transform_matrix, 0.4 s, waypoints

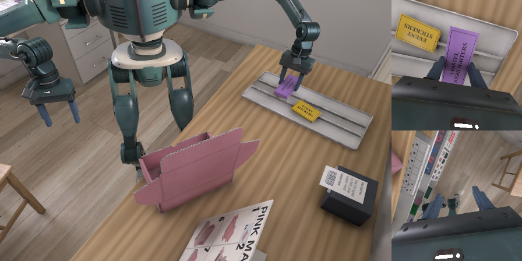R 386 -259 160, 21 1 -98, 1 -100 0, 70. L 236 533 71, 10 -10 -99, -74 -68 -1, 54. Base. Camera 1003 36 744, -65 11 -75, 17 99 0
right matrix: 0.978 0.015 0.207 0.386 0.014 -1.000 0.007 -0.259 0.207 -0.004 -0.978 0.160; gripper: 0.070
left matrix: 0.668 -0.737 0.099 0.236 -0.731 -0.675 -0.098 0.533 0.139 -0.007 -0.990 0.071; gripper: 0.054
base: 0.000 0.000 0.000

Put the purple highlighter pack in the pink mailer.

left matrix: 0.633 -0.769 0.092 0.243 -0.762 -0.639 -0.104 0.524 0.139 -0.004 -0.990 0.105; gripper: 0.043
